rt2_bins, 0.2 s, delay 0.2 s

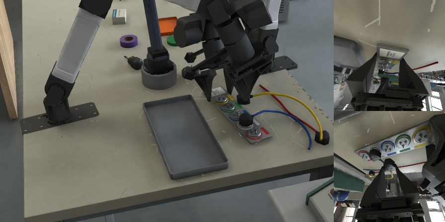R 259 123 75, 16 41 -90, -98 17 -10, 29. L 153 112 14, 52 3 -85, -5 100 0, 59. Camera 1151 -387 747, -77 27 -58, 36 93 -4

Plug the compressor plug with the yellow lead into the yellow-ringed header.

0 131 127 128 132 136 127 173 128 128 128 128 128 128 87
